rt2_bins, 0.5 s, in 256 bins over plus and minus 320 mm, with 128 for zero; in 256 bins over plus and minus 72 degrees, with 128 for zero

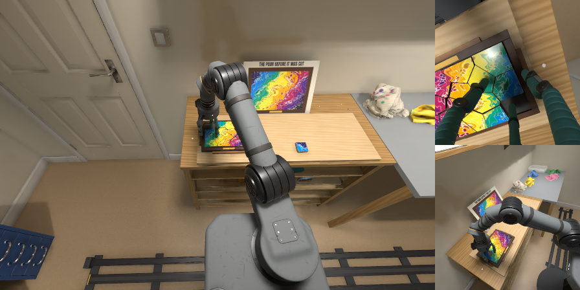R 632 191 62, -1 0 -100, -32 95 0, 77. Base. Camera 12 167 814, 58 -2 -82, -3 -100 0

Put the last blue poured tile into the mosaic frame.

0 126 115 137 127 128 107 102 128 128 128
